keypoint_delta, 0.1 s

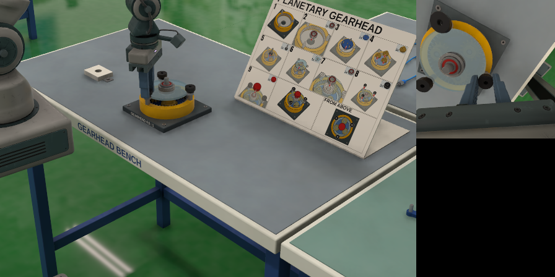R -145 761 1543, 1 100 0, -26 0 -97, 25. Base. Camera 843, 0 50 86, 100 -1 0

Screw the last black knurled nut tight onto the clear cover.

R499500500504500472498500531 B500500500
